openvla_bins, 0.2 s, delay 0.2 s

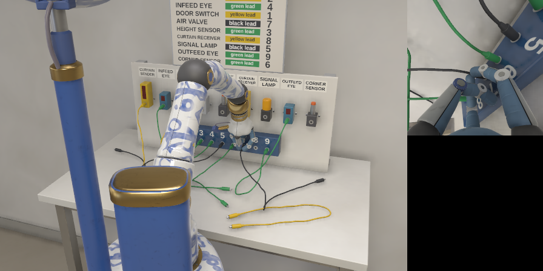R 146 46 1564, 13 76 64, 35 -64 68, 16, tips 0 28 101, 8 -6 139, -8 -6 139. Base. Camera 781, -2 -91 -41

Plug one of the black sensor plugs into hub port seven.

128 128 128 128 128 128 20 128 128 128 128 128 128 128 128 128 128 128 128
